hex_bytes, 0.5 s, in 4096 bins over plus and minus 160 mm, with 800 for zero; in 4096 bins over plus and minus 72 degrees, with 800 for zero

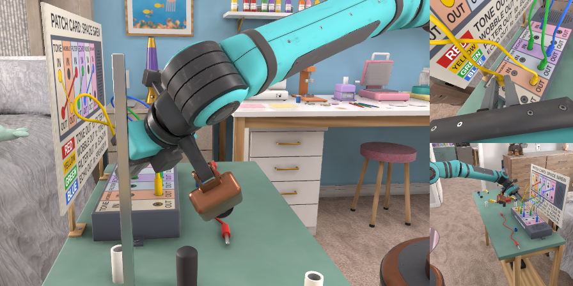R -137 188 573, -56 66 50, 66 0 75, 13. Camera 300, 0 24 97, 100 -1 0

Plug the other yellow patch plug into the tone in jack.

78F7FC869800800800FFC
